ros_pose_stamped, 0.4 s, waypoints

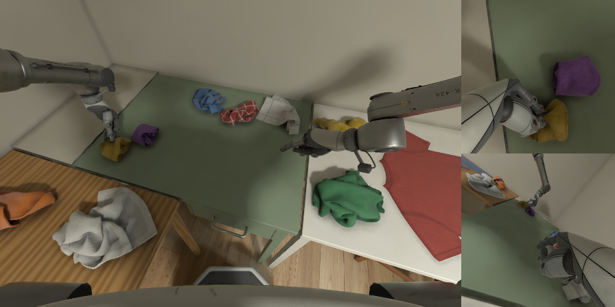R 517 -241 851, 12 21 -97, 47 85 24, 0, tips 27 86 102, 31 119 131, 5 43 70, -11 41 64. L 620 444 822, -75 -13 -65, -64 -11 76, 1, tips 17 -42 134, 27 -57 137, 7 -61 134, -11 -51 131. Base. Head 0 53. Camera 130 0 1394, 59 0 -80, 0 -100 0
right_pose: {position: {x: 0.5173, y: -0.2408, z: 0.8511}, orientation: {x: 0.249, y: 0.961, z: 0.116, w: 0.032}}
right_gripper: {position: 0.0000}
right_thumb: {thumb_x: 0.0273, thumb_y: 0.0857, thumb_z: 0.1017}
right_index: {index_x: 0.0309, index_y: 0.1186, index_z: 0.1312}
right_middle: {middle_x: 0.0054, middle_y: 0.0429, middle_z: 0.0702}
right_ring: {ring_x: -0.0110, ring_y: 0.0405, ring_z: 0.0637}
left_pose: {position: {x: 0.6198, y: 0.4439, z: 0.8220}, orientation: {x: 0.695, y: -0.584, z: -0.270, w: 0.322}}
left_gripper: {position: 0.0012}
left_thumb: {thumb_x: 0.0171, thumb_y: -0.0419, thumb_z: 0.1344}
left_index: {index_x: 0.0266, index_y: -0.0573, index_z: 0.1367}
left_middle: {middle_x: 0.0068, middle_y: -0.0612, middle_z: 0.1344}
left_ring: {ring_x: -0.0114, ring_y: -0.0515, ring_z: 0.1311}
base: {forward: 0.0000, left: 0.0000, turn_left: 0.000}
head: {pan: 0.000, tilt: 0.930}

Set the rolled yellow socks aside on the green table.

right_pose: {position: {x: 0.5170, y: -0.2408, z: 0.8514}, orientation: {x: 0.249, y: 0.961, z: 0.117, w: 0.032}}
right_thumb: {thumb_x: 0.0271, thumb_y: 0.0853, thumb_z: 0.1023}
right_index: {index_x: 0.0316, index_y: 0.1190, index_z: 0.1305}
right_middle: {middle_x: 0.0055, middle_y: 0.0429, middle_z: 0.0690}
right_ring: {ring_x: -0.0110, ring_y: 0.0406, ring_z: 0.0636}
left_pose: {position: {x: 0.6251, y: 0.4443, z: 0.8195}, orientation: {x: 0.684, y: -0.588, z: -0.283, w: 0.326}}
left_gripper: {position: 0.0003}
left_thumb: {thumb_x: 0.0221, thumb_y: -0.0808, thumb_z: 0.1134}
left_index: {index_x: 0.0187, index_y: -0.0307, index_z: 0.1234}
left_middle: {middle_x: 0.0061, middle_y: -0.0516, middle_z: 0.1297}
left_ring: {ring_x: -0.0114, ring_y: -0.0521, ring_z: 0.1309}
base: {forward: 0.0001, left: 0.0000, turn_left: 0.000}
head: {pan: 0.001, tilt: 0.931}
